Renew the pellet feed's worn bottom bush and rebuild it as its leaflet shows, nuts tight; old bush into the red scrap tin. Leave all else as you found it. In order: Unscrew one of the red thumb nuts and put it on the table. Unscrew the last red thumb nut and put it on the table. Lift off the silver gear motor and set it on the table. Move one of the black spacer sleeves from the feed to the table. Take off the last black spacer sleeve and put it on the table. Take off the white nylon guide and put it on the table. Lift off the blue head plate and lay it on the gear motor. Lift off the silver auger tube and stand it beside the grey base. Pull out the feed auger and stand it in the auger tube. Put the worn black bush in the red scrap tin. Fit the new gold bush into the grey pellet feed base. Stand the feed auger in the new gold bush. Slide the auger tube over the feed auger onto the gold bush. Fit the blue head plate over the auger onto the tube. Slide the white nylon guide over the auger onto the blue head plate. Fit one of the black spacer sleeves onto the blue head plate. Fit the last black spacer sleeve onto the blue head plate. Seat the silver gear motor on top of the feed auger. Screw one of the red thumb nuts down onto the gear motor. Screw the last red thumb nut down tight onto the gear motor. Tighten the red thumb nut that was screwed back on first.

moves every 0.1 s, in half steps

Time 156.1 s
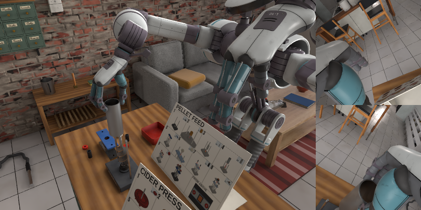C530 R452604435500600500415500448049t521522653i534591654m509592654e469557565 L537554343499600500577501564119t521514652i530370654m506370654e641577367

R445524466
R439546461
R442572464
R450586468
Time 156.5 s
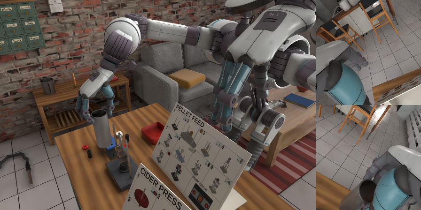C530 R440614428501600501415501447049t521522653i534591654m509592654e469564557 L536554343499600500577501564119t521514652i530370654m506370654e641577367

R459596474
R466600476
R472604481500500500500
R477606484
